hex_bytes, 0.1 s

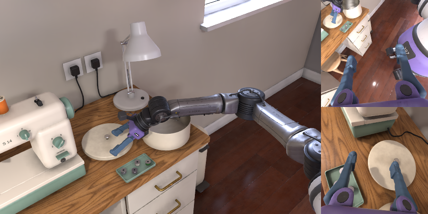R -169 740 802, -76 65 -5, -7 -1 100, 87. L 55 540 275, 22 63 75, 98 -14 -16, 100. Camera 1566, -1 59 81, 100 1 0

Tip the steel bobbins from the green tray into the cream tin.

7C273F7E490E7C97142287FF8007FF801800800000
